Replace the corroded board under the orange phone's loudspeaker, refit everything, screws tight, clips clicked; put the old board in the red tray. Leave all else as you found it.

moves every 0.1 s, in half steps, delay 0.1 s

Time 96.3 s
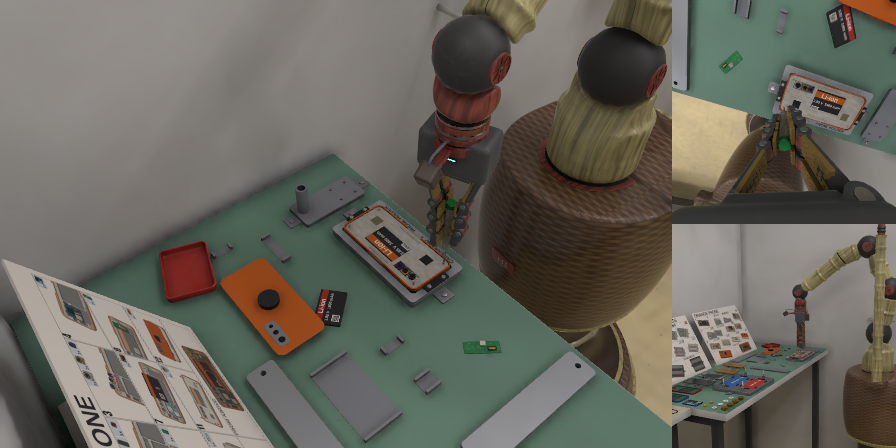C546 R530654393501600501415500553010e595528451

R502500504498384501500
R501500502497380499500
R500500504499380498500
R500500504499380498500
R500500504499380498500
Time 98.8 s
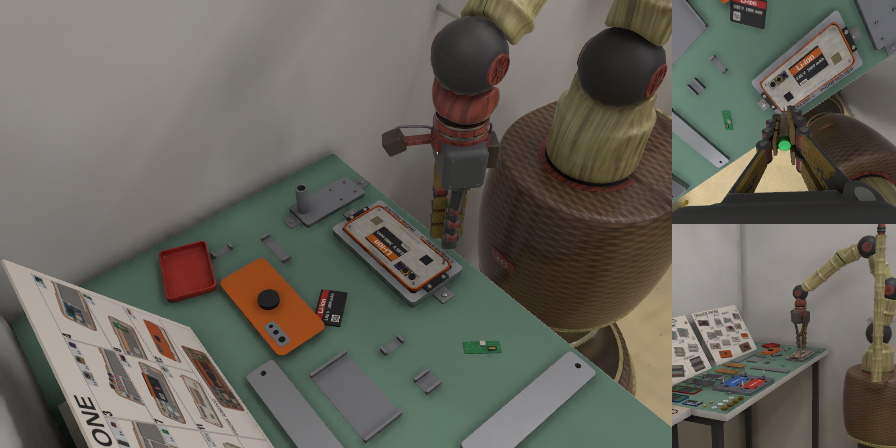C546 R530654393500600500484501599010e595528452

R499492503
R499480503499496498500
R499472503
R501476502
hold
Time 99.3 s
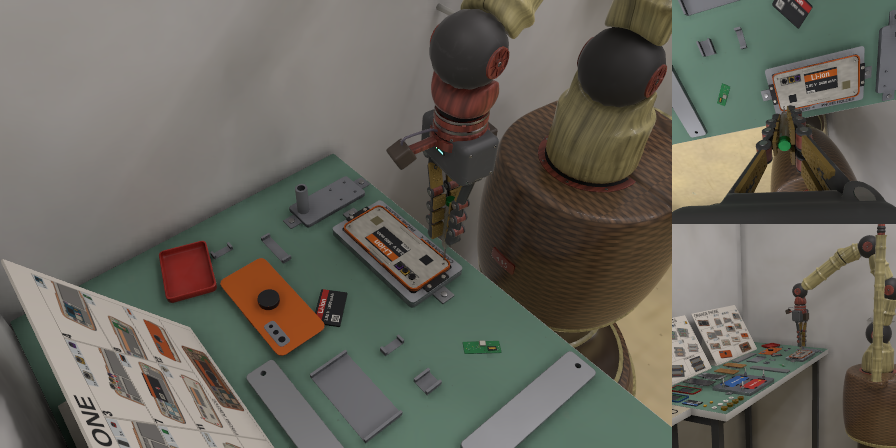C546 R530651393501600500454501589010e596528452

hold
hold
hold
hold
R499506503501548502500
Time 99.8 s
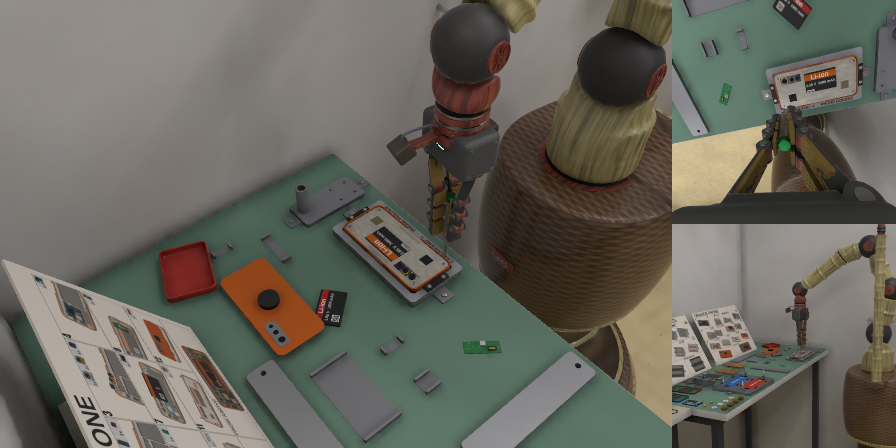C546 R530650393501600500455501589010e596528452

R498512501501596502500
R500510500501616502500
R500500500501616502500
R499496503501616502500
R499496503500616500500
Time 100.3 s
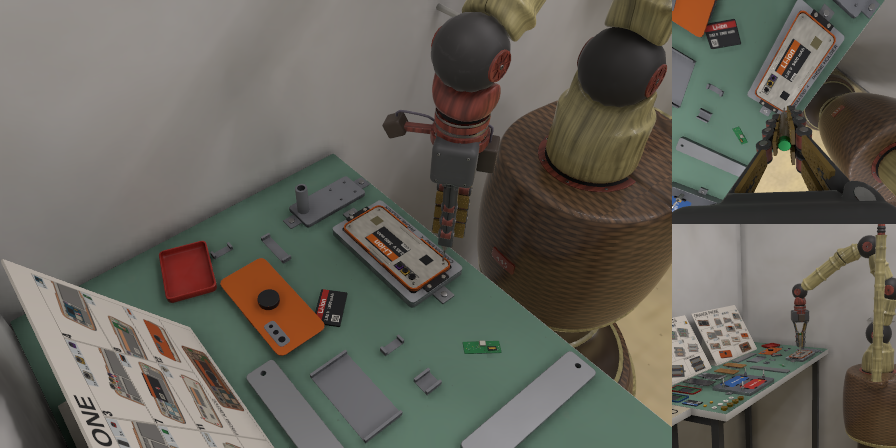C546 R530652392500600500540500592010e595528452

R499498503500616500500
R499496503500616500500
R499496503500616500500
R500496504502616499500
R500498504502616499500
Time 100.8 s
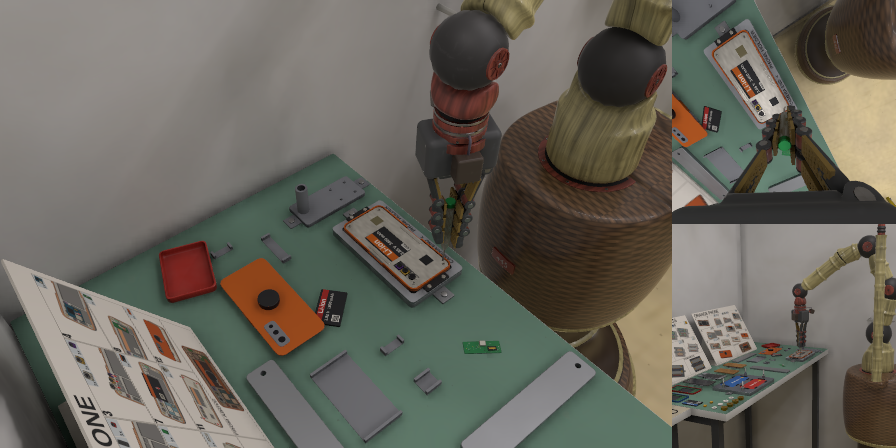C546 R529652392500600500600500508010e595528452

R499498503501618502500
R500496504501618502500
R502496504500616500500
R502496504500616500500
R500498504500616500500
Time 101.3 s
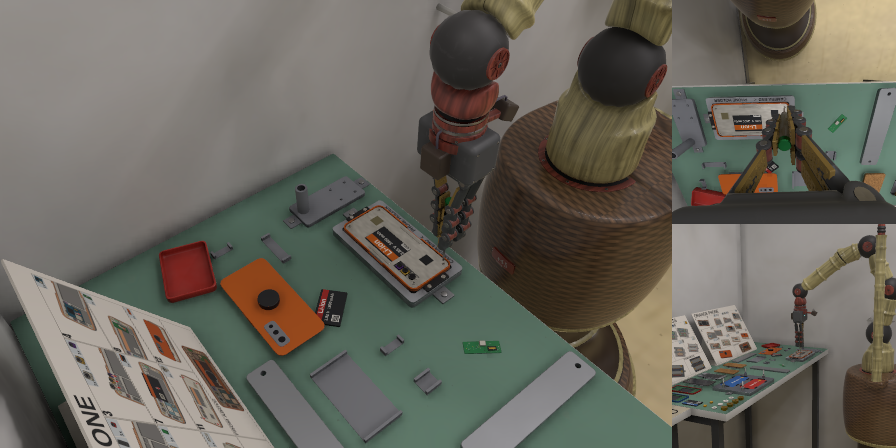C546 R529652393500600500553500415010e595528452

R502496504501616502500
R502496504501618502500
R502496504500618500500
R502498504500616500500
R502498504500616500500
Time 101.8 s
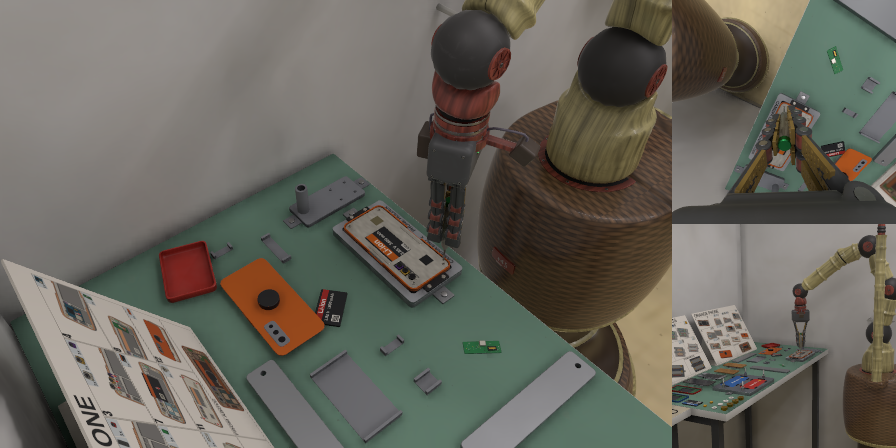C546 R529652393500600500450500413010e596528452

R503498501500608500500
R504504503500568500500
R502510504500518500500
R500506504500456500500
R500500504500408500500
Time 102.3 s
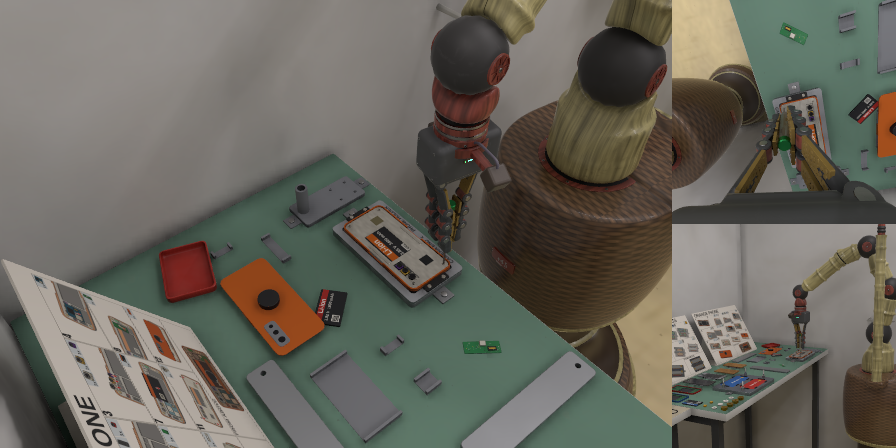C546 R530654393500600500411500454010e595528451

R499498503500388500500
R499498503500384500500
R499498503500384500500
R499498503500384500500
R499498503499384498500
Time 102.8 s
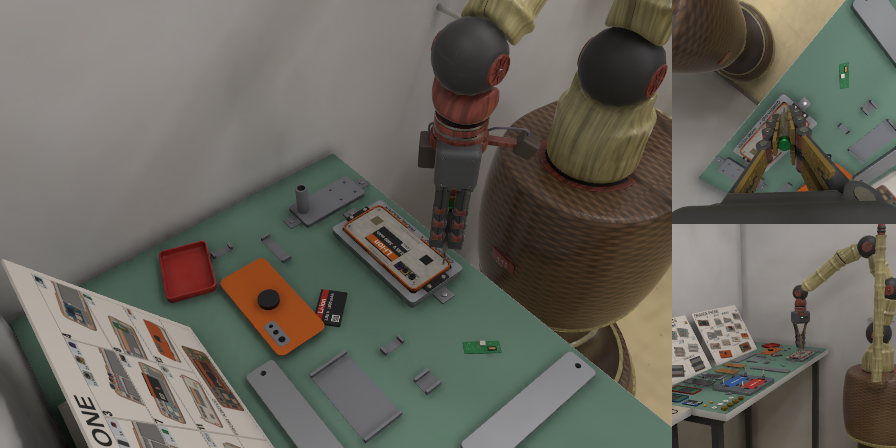C546 R529654393500600500495500400010e595528451

R499498503500384500500
R501498502500384500500
R501498502500382500500
R501498502500382500500
R501498502500384500500
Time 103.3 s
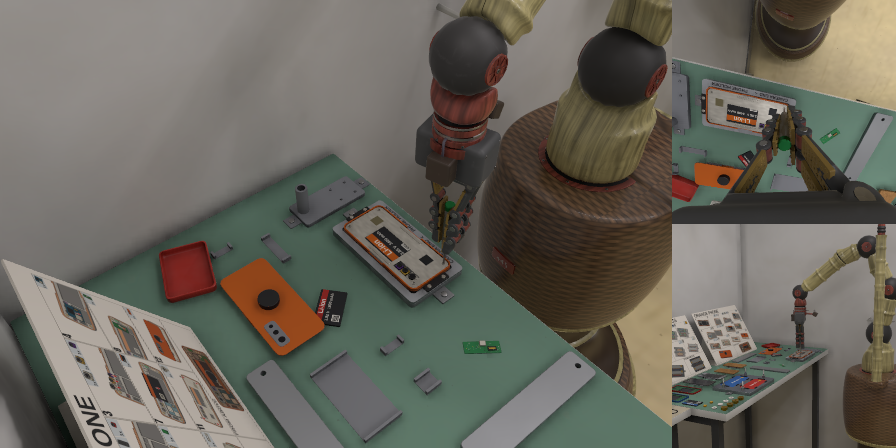C546 R529654393501600500586499449010e595528451

R502498504498384501500
R502498504498382501500
R502498504500382500500
R501498502500384500500
R502498504500384500500
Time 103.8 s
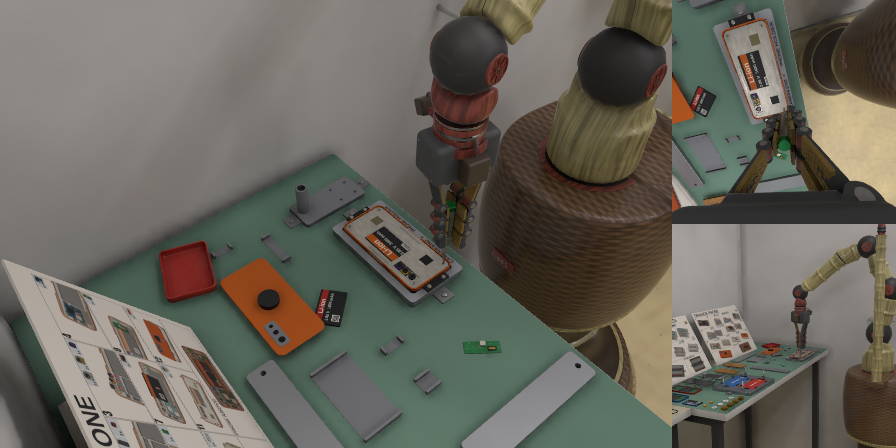C546 R530654392501600499585500552010e595528451

R502498504500384500500
R502498504498384501500
R502498504498384501500
R502498504498384501500
R502498504500390500500
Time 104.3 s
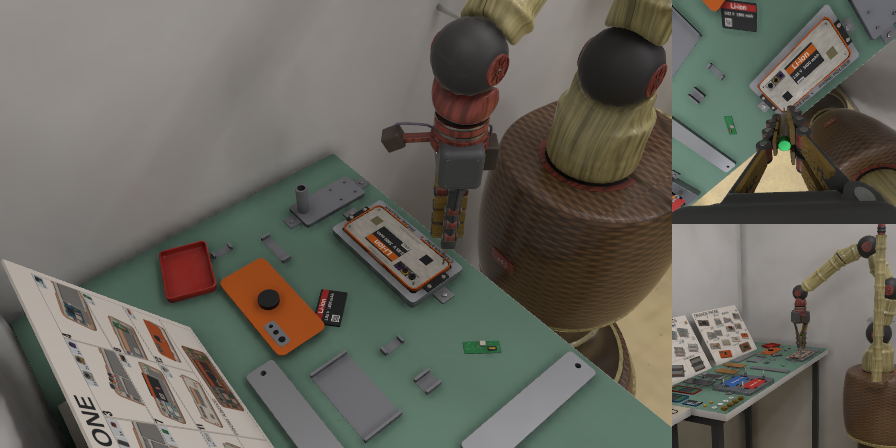C546 R530654393501600500495500600010e595528451

R500498504500430500500
hold
hold
R501498502500500500500
hold
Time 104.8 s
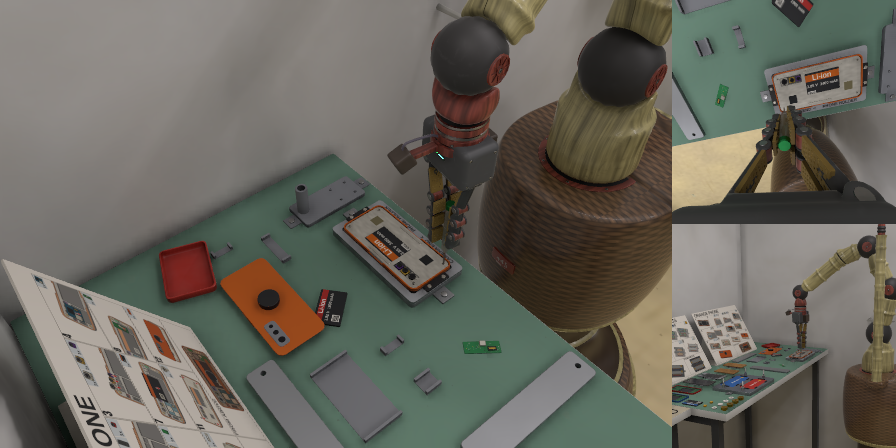C546 R530654393501600500455500589010e595528451

hold
R499492503
R499486503500508500500
R498486501500548500500
R500492500501592502500
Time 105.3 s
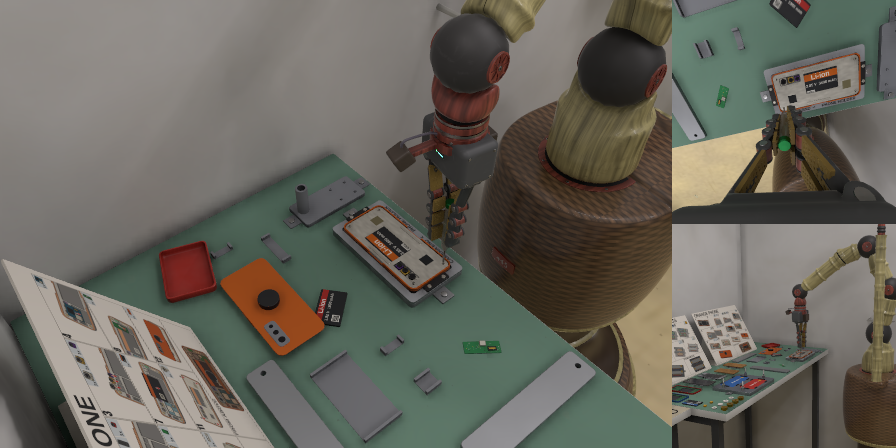C546 R530653393501600500460500592010e595528451

R500496500501612502500
R501498502501616502500
R499496503500616500500
R499496503500616500500
R499496503500616500500
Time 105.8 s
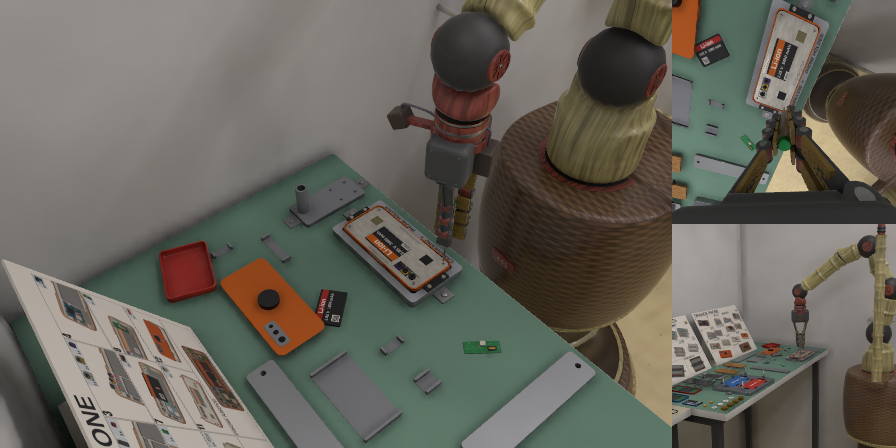C546 R530652392501600500559500581010e595528452

R499498503501616502500
R499498503503616501500
R499496503502618499500
R499496503500618500500
R500496504501616502500
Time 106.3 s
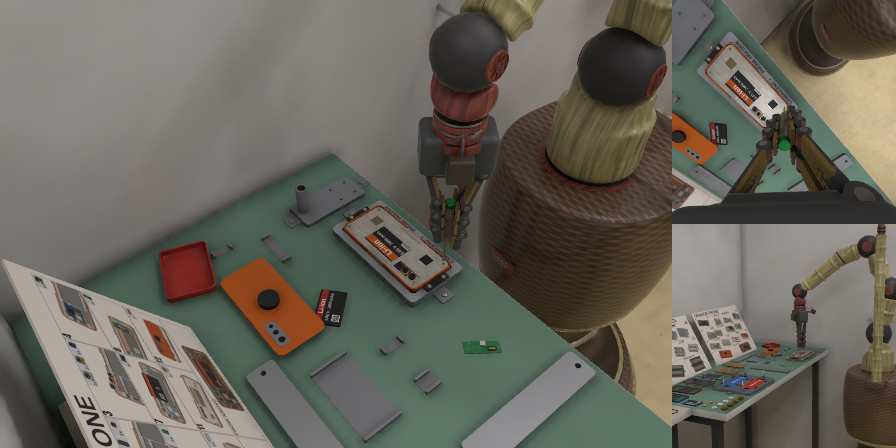C546 R529653392501600500599499486010e595528451

R500496504501616502500
R500496504500616500500
R502498504500616500500
R502498504500616500500
R502496504501618502500
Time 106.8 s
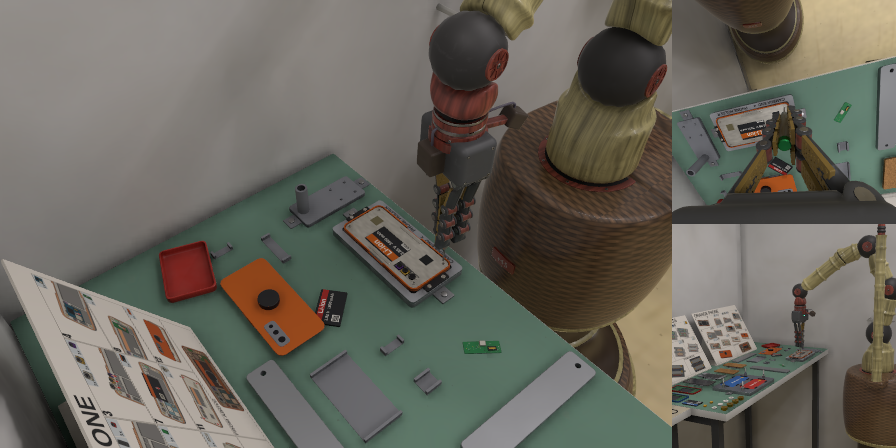C546 R529653393500600500534500406010e595528452

R502496504501618502500
R502496504500616500500
R502498504500616500500
R502498504500616500500
R504498503501608502500
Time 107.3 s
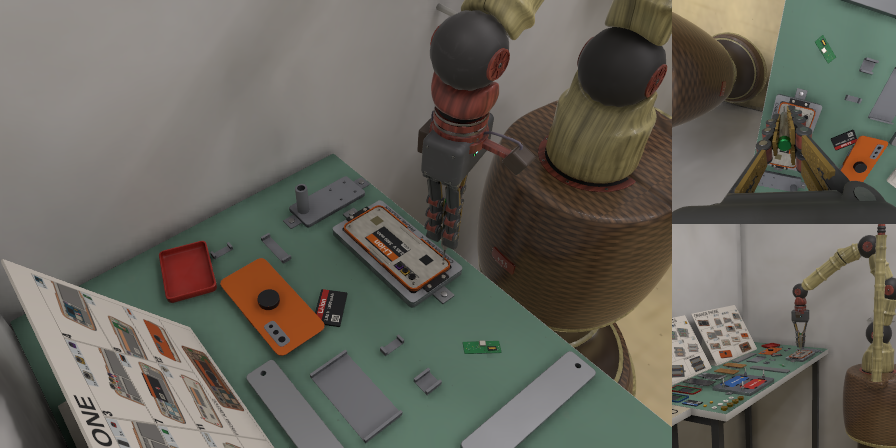C546 R529653393500600500433500426010e595528452

R502504504501568502500
R502510504500518500500
R502508504499456498500
R499502503499410498500
R499502503500388500500
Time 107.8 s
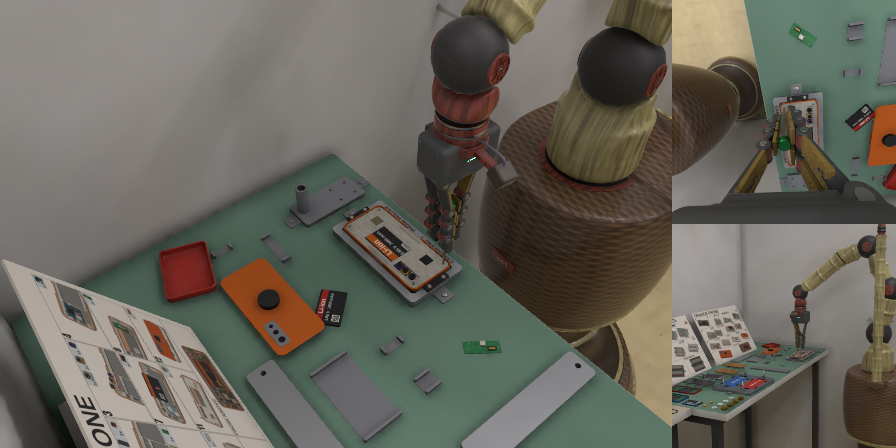C546 R529654393500600500421500439010e595528451

R501502502498382501500
R502502504497380499500
R499502503499380498500
R501502502499382498500
R499500503500382500500
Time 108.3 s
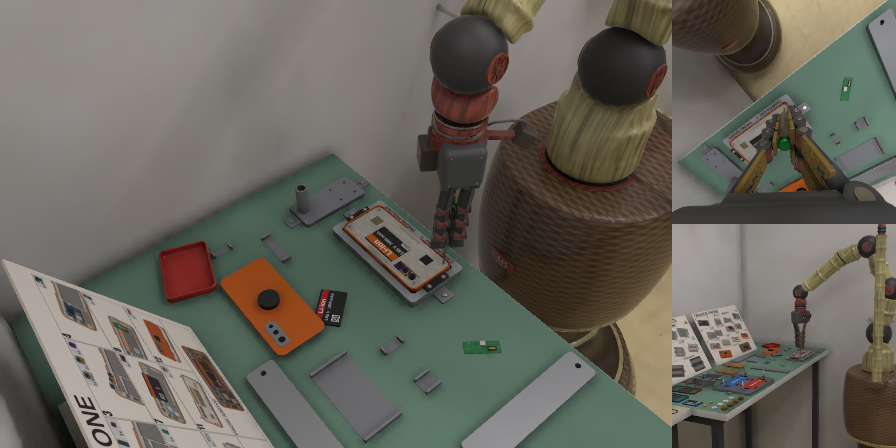C546 R529654393500600500516500401010e595528451

R501500502500382500500
R501500502500382500500
R501500502498382501500
R502500504498382501500
R502500504498382501500
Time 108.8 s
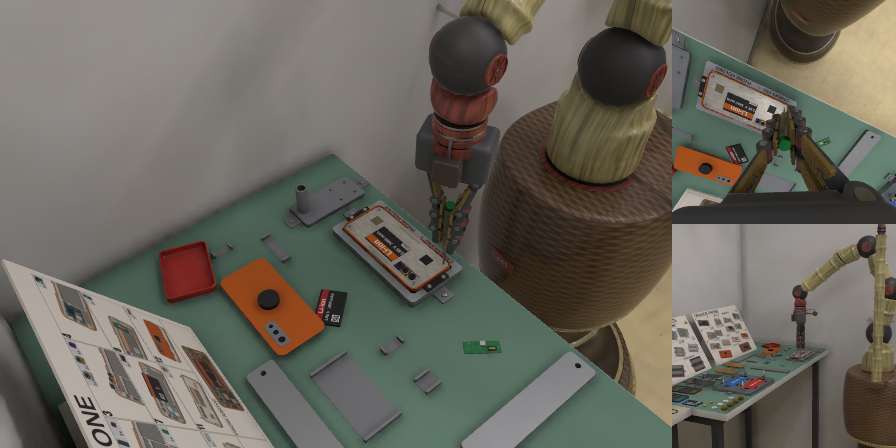C546 R529654392501600499595499468010e595528451

R501500502500382500500
R501500502500382500500
R502500504500382500500
R502500504498382501500
R502500504498382501500
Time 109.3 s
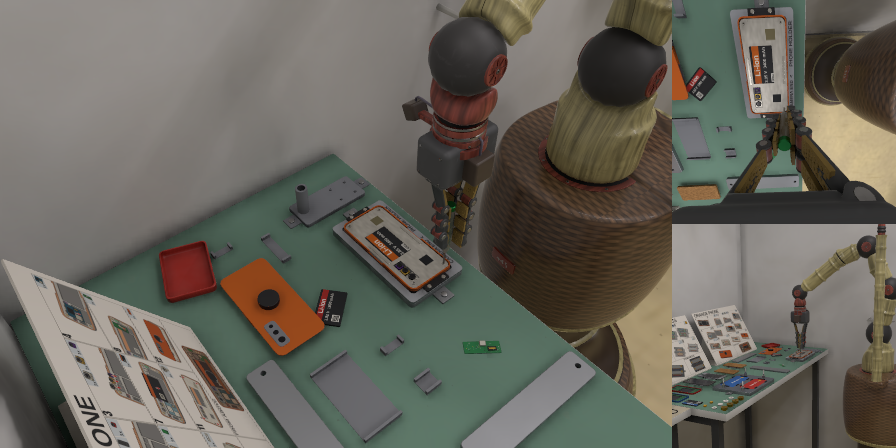C546 R530654392501600500573499569010e594528451

R502500504498382501500
R502500504500382500500
R502500504500382500500
R500500504498390501500
R500500504498430501500
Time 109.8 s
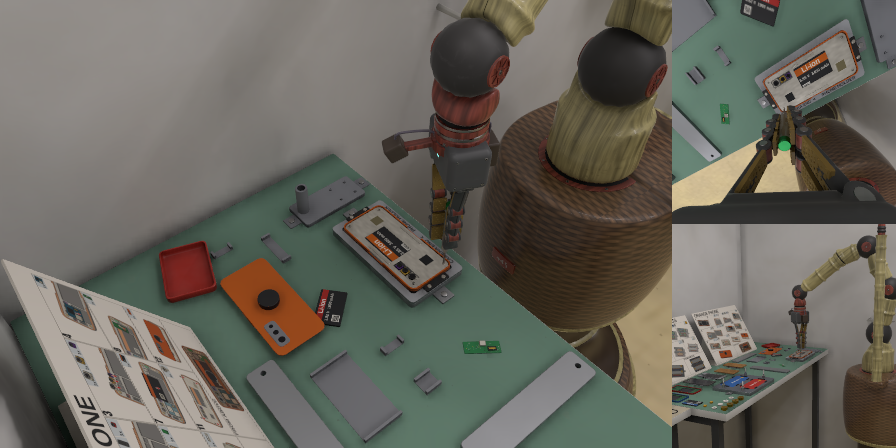C546 R530654392501600501474499596010e594528451

hold
R501500502500496500500
hold
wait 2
R500500504
hold
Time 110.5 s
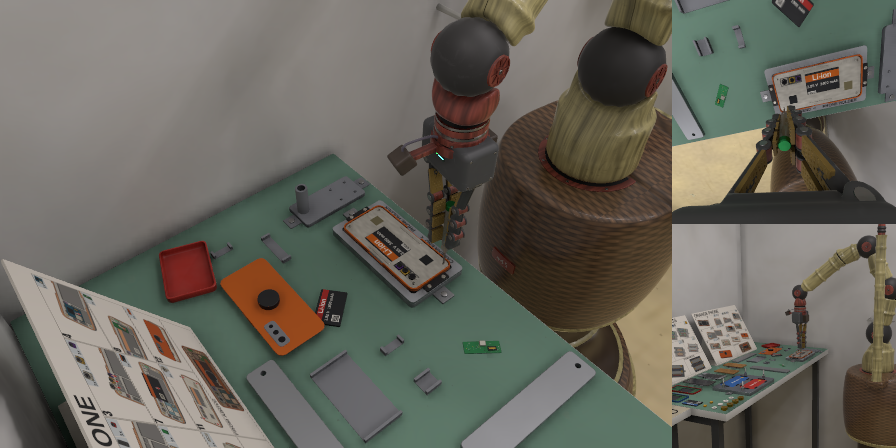C546 R530654393501600501455500589010e595528451

R500498504
R501492502
R499486503501508502500
R499486503501548502500
R500492500500592500500
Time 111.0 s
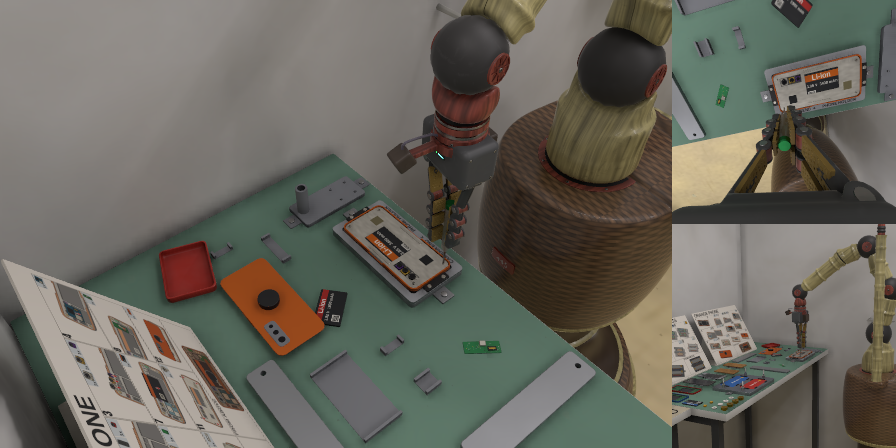C546 R530653393500600501456500590010e595528451

R500498500500612500500
R498498501500616500500
R499496503501616502500
R499496503501616502500
R499496503501616502500
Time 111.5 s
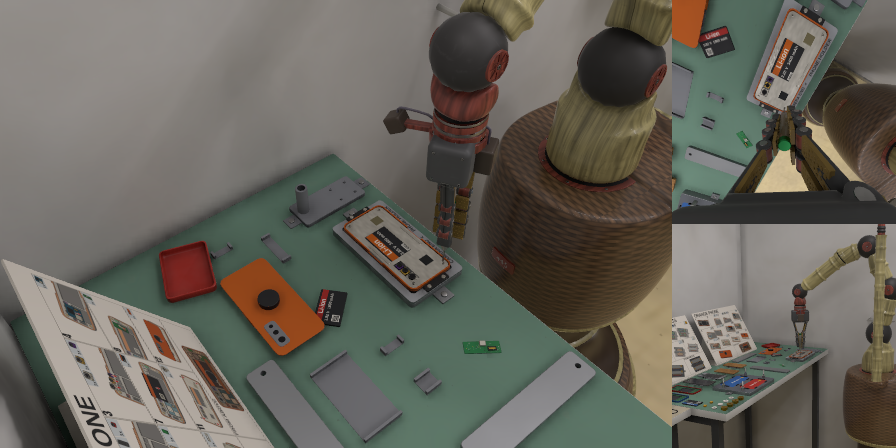C546 R529653392501600500550500587010e595528452

R499498503500616500500
R499498503500616500500
R500496504502618499500
R500496504502618499500
R499496503501616502500
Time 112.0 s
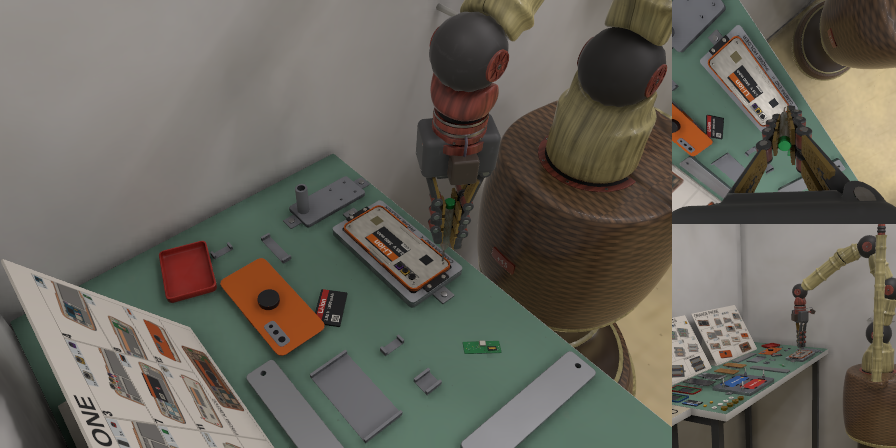C546 R529653393500600500600500497010e595528451

R502498504501616502500
R502496504500616500500
R502496504500616500500
R500496504500616500500
R502498504501616502500
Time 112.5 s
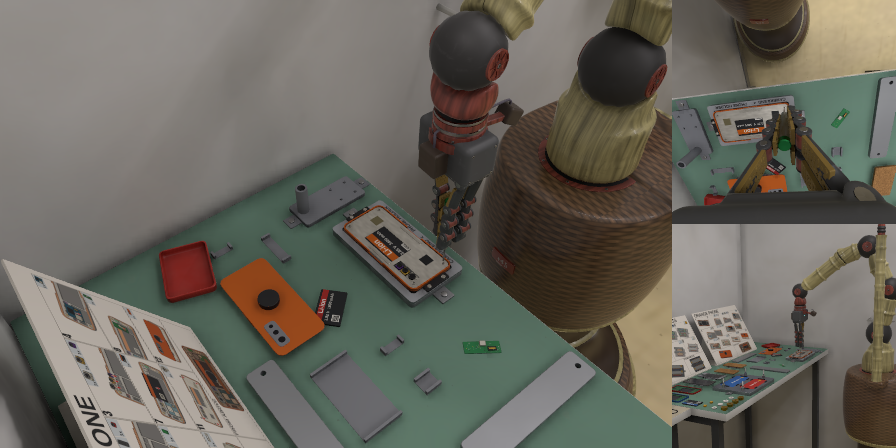C546 R529652393500600500544500410010e595528452

R502498504501618502500
R502496504501618502500
R502496504500616500500
R502496504500616500500
R502498504500608500500
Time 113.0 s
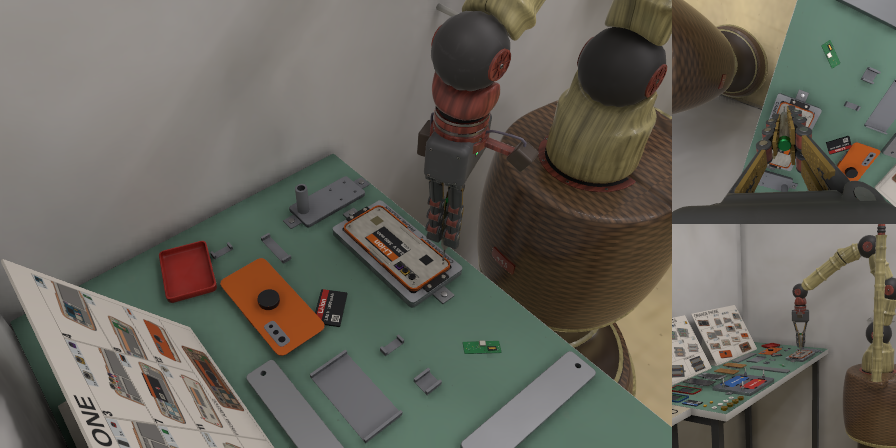C546 R529652393500600500441500419010e596528452

R503504501500568500500
R504510503500518500500
R502508504500456500500
R500502504498408501500
R500500504498388501500
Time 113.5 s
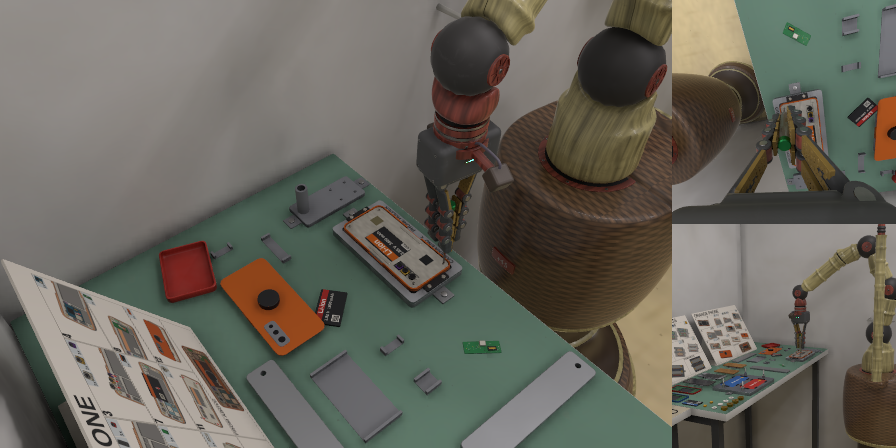C546 R530654393500600500415500447010e595528451

R499500503500384500500
R499500503502382499500
R499500503500382500500
R499500503499382498500
R499500503500382500500
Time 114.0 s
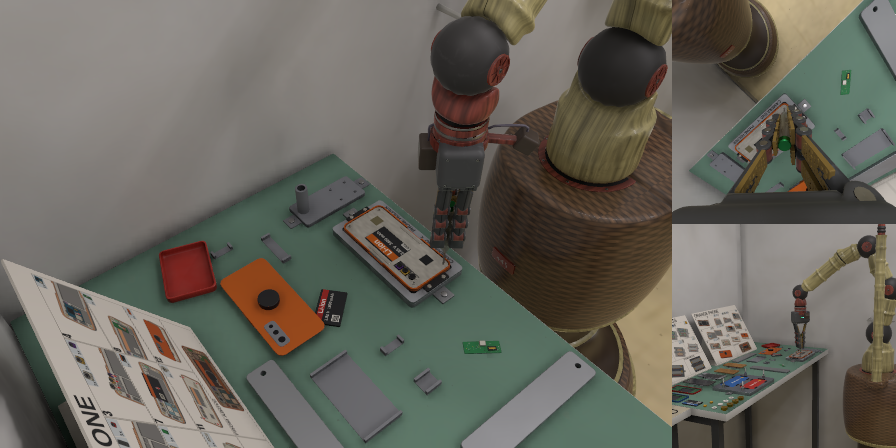C546 R529654393500600500505500400010e595528451

R499500503500382500500
R501500502498382501500
R501500502500382500500
R501500502500382500500
R501500502500382500500
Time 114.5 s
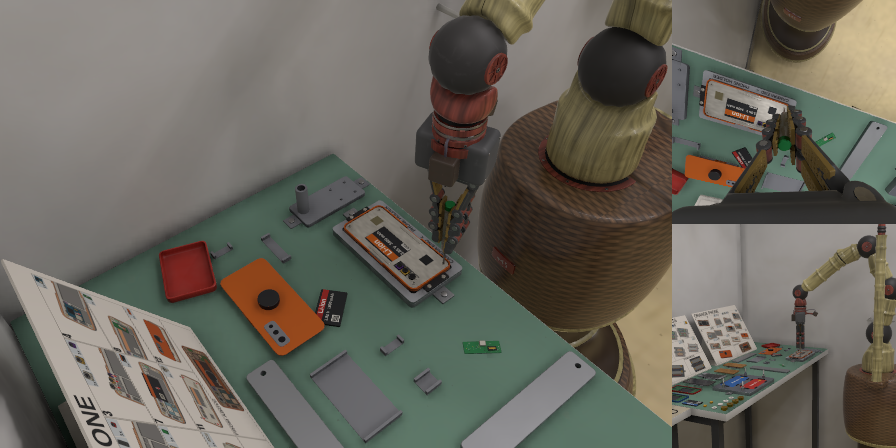C546 R529654393500600499591499458010e595528451

R502500504498382501500
R502500504498382501500
R502500504498382501500
R502500504500382500500
R502500504500382500500
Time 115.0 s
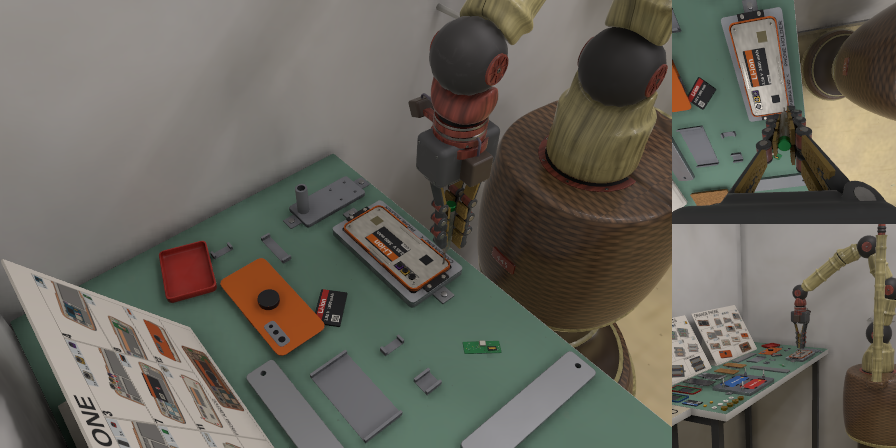C546 R530654392501600499580500560010e595528451

R502500504500382500500
R502500504498382501500
R500500504498382501500
R500500504497390499500
R500500504500430500500
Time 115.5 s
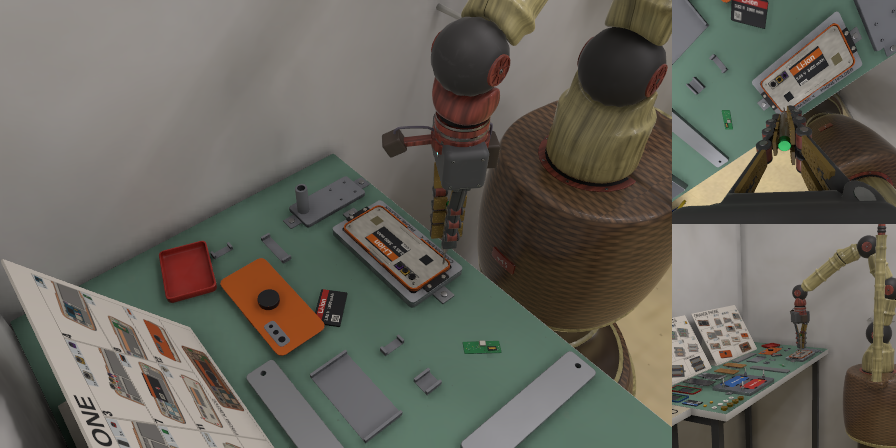C546 R530654392501600500484500599010e595528451

hold
hold
hold
R499494503
R499486503500508500500
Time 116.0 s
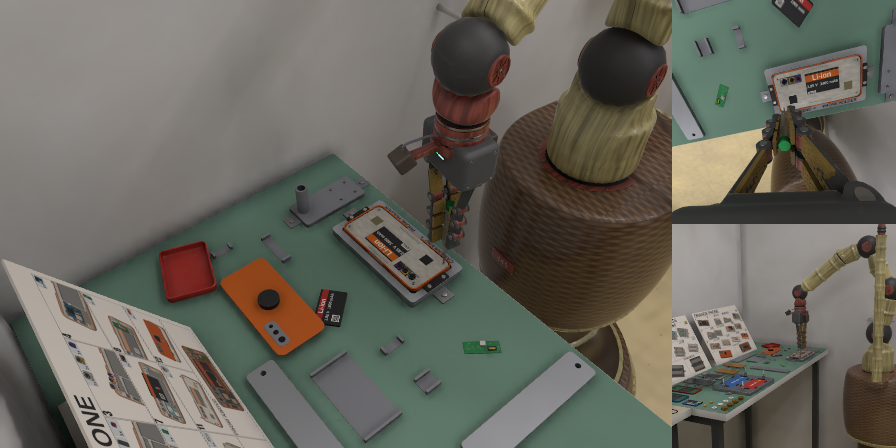C546 R530654393501600500455500589010e595528451

R499486503500548500500
R501492502501590502500
R500496500501612502500
R500496500501616502500
R499496503500616500500
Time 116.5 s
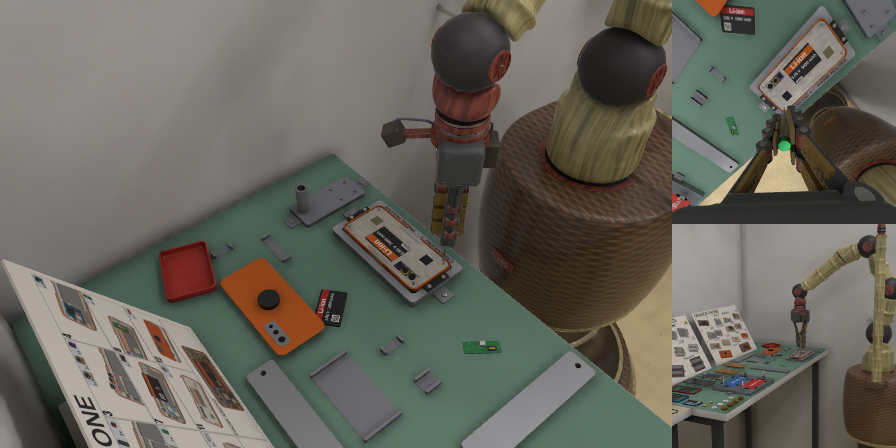C546 R530652392500600500520500598010e595528451

R499498503500616500500
R499498503500616500500
R499496503501616502500
R499496503501618502500
R499496503500618500500
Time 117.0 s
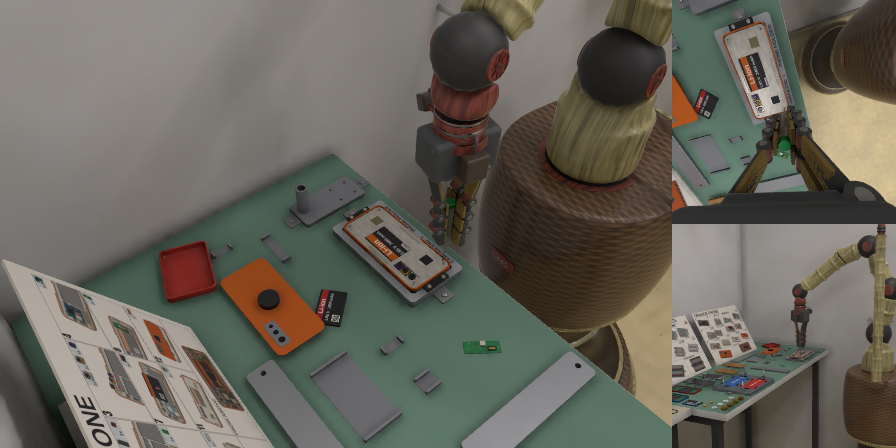C546 R529652392500600500596500529010e595528452

R500498504502616499500
R500498504502616499500
R500496504501616502500
R500496504501616502500
R502496504500616500500
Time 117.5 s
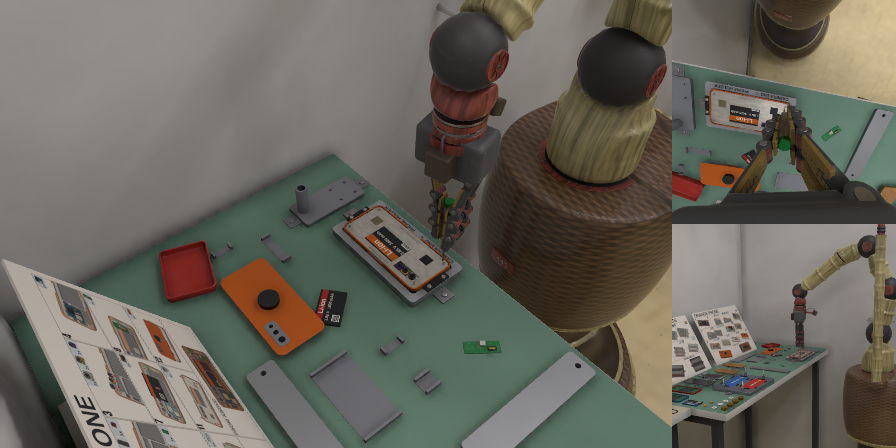C546 R529652393500600500570500429010e595528452

R502498504500618500500
R502498504500618500500
R502496504501616502500
R502496504501616502500
R502496504500616500500
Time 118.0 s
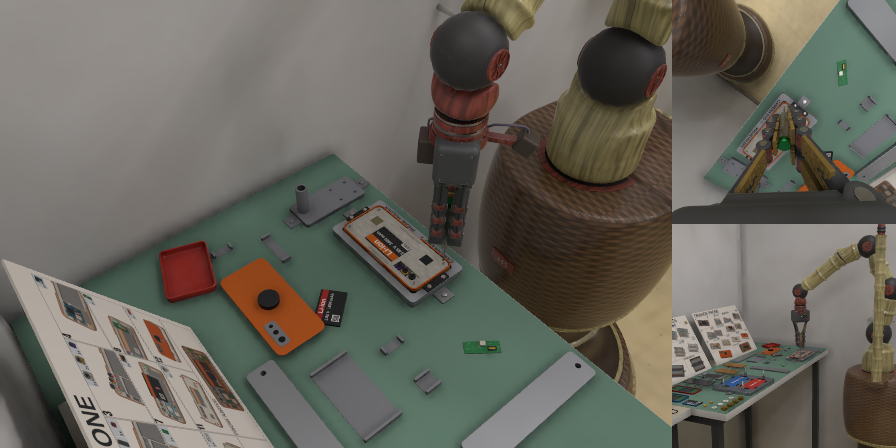C546 R529652393500600500470500405010e595528452

R502498504500616500500
R501498502500608500500
R504504503501568502500
R504510503500518500500
R502508504500456500500
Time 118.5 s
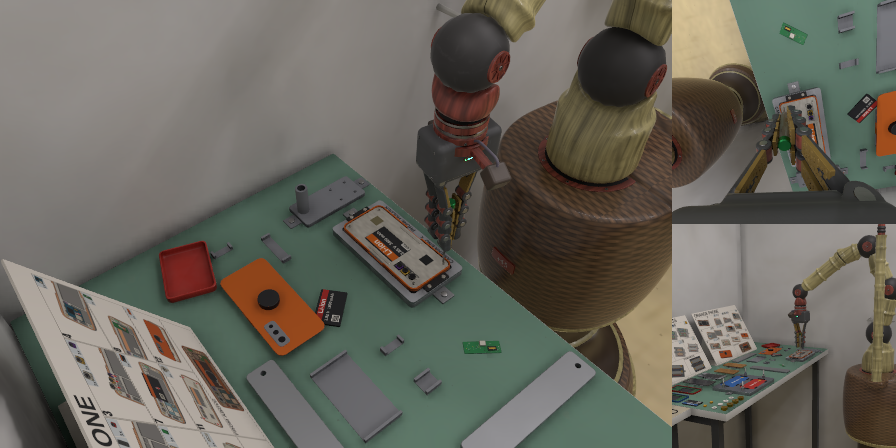C546 R530654393500600501409500458010e595528452

R499502503500410500500
R499502503497388499500
R499502503497382499500
R500502504500380500500
R499500503500382500500
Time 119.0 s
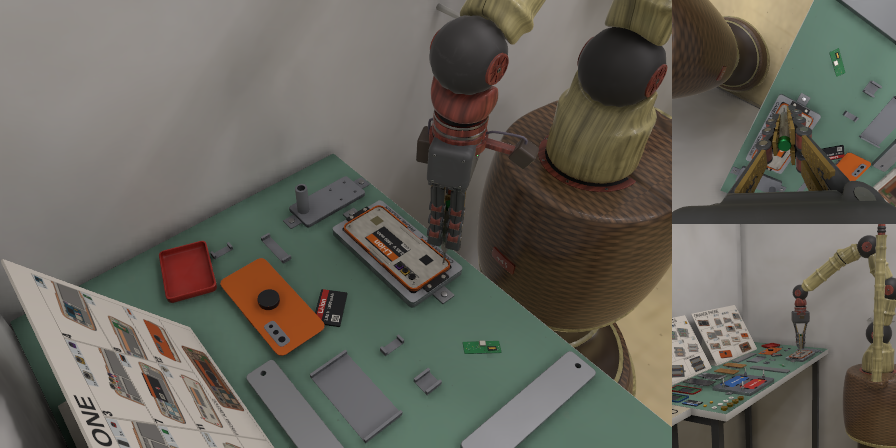C546 R529654393500600500473500404010e595528451

R499500503500382500500
R499500503500382500500
R499500503498382501500
R499500503500382500500
R501500502500382500500
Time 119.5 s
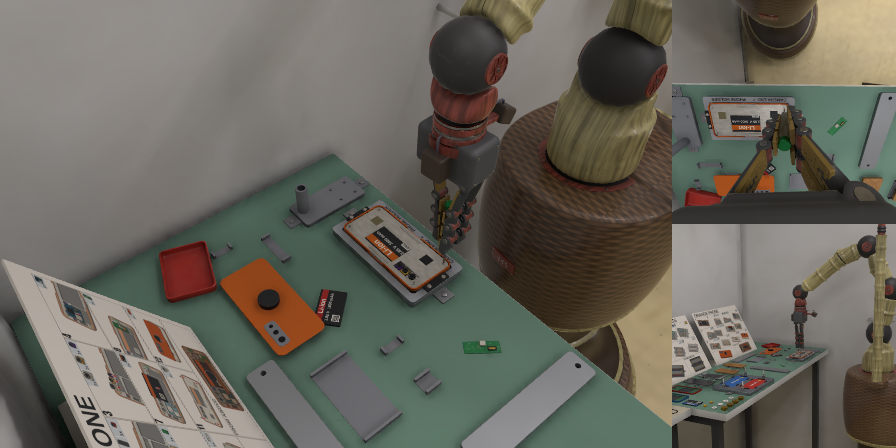C546 R529654393501600499573499431010e595528451

R501500502500382500500
R502500504498382501500
R502500504498382501500
R502500504498382501500
R501500502500382500500
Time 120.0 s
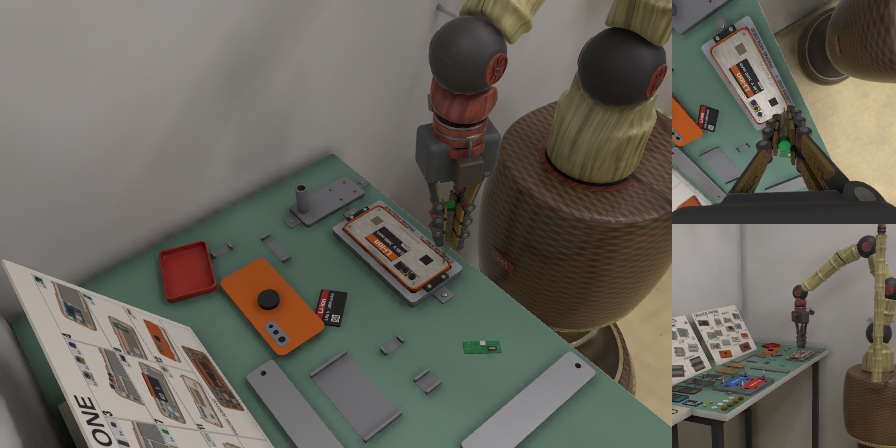C546 R529654392501600499595500532010e595528451

R502500504500384500500
R502500504498382501500
R502500504498382501500
R502500504498382501500
R502500504500382500500
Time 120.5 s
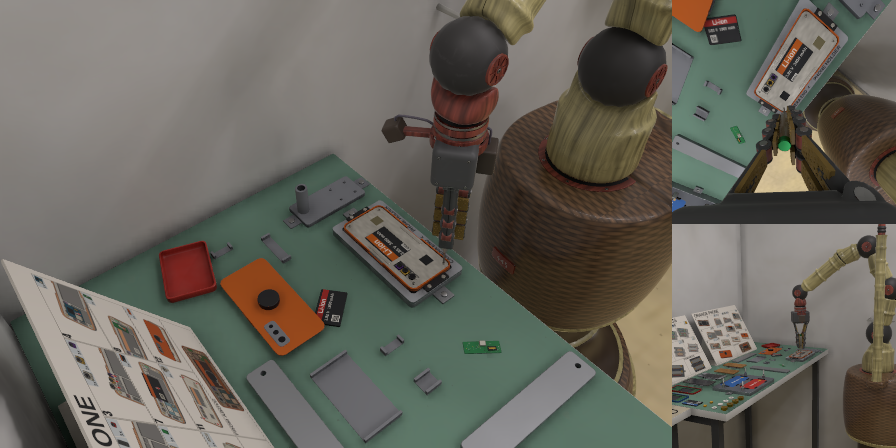C546 R530654392501600500516500599010e595528451

R502500504498390501500
R500500504498430501500
hold
R500500504500496500500
hold
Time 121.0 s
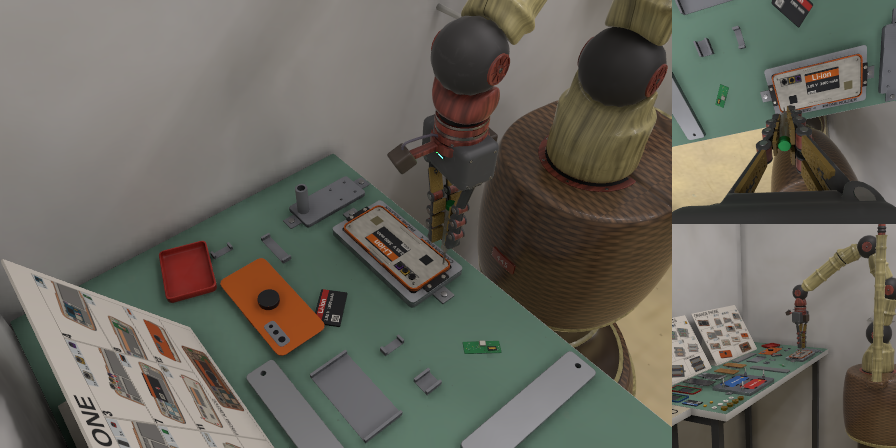C546 R530654393501600500455500589010e595528451

hold
R501494502
R499488503500508500500
R499486503500548500500
R501490502500590500500
R500496500501612502500
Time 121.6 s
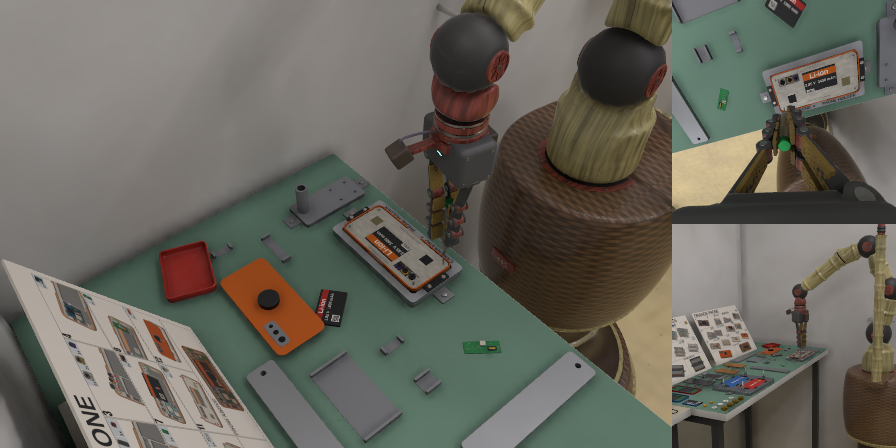C546 R530653393501600500468500595010e595528452

R498498501503616501500
R499498503503616501500
R499496503500616500500
R499496503500616500500
R499496503501616502500
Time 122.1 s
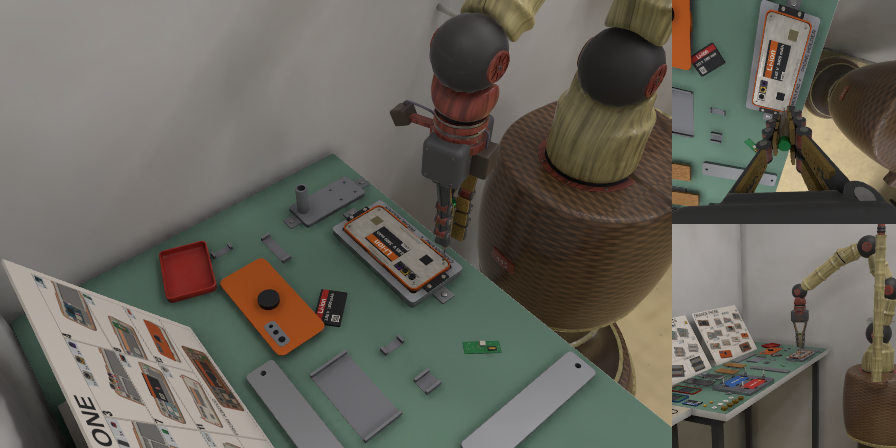C546 R529653392501600500567499574010e595528451

R499498503501616502500
R499496503501618502500
R500496504500618500500
R500496504500616500500
R502498504500616500500
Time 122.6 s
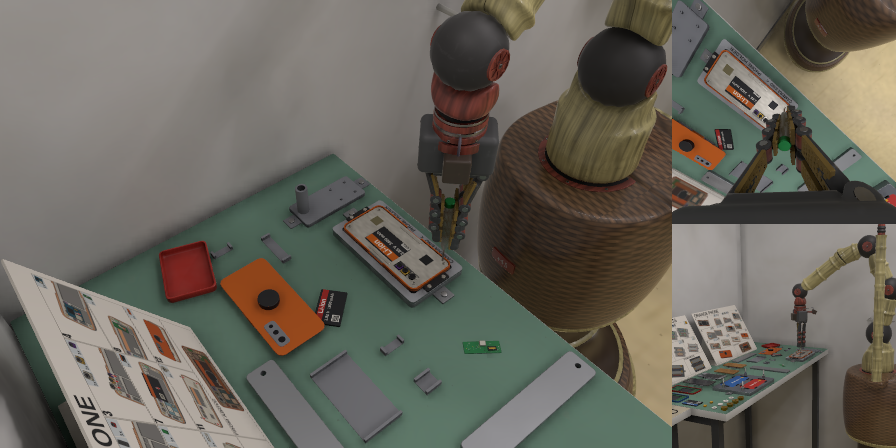C546 R529652392500600500597500475010e595528452

R502498504500616500500
R502496504500616500500
R500496504502618499500
R502496504502618499500
R502498504501616502500
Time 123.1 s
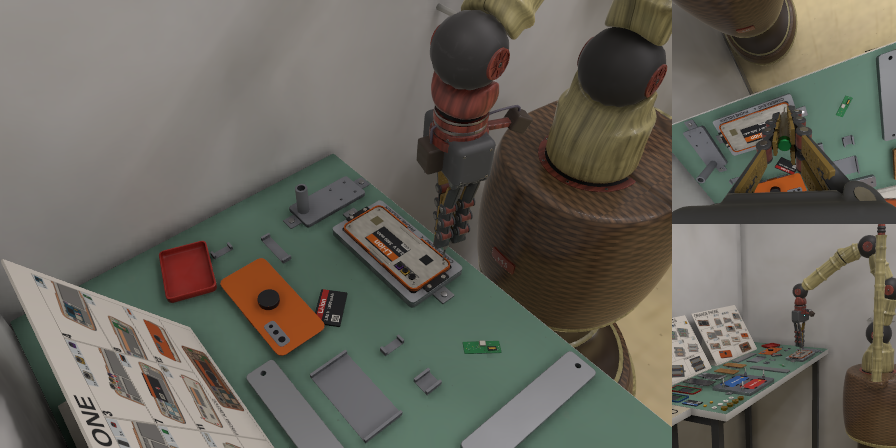C546 R529652393500600500523500403010e595528452

R502498504501616502500
R502496504500616500500
R501496502500616500500
R501498502501608502500
R504504503501568502500
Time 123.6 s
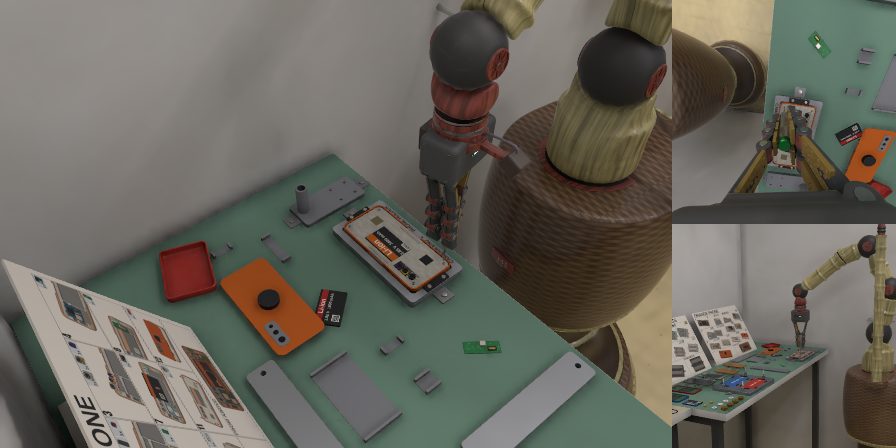C546 R529652393500600500425501433010e595528452

R504510503500518500500
R502508504500456500500
R500502504499410498500
R500500504497388499500
R500500504497382499500
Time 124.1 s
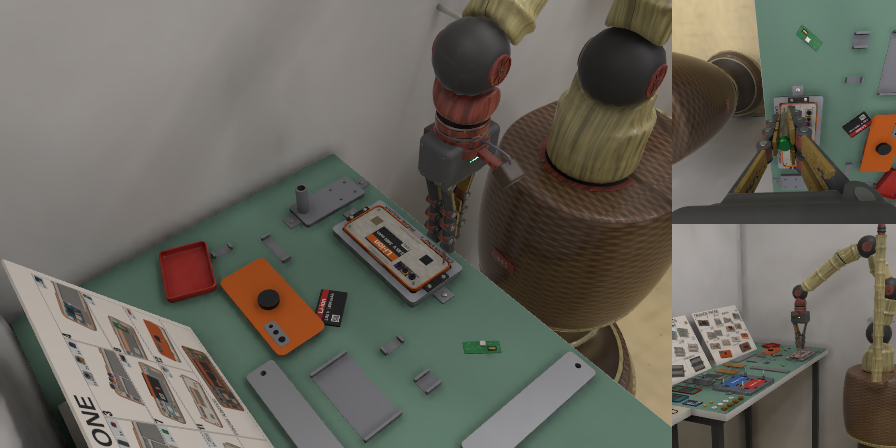C546 R530654393500600500427500431010e595528451

R499500503500380500500
R499500503500382500500
R499500503500382500500
R499500503498382501500
R499500503500380500500
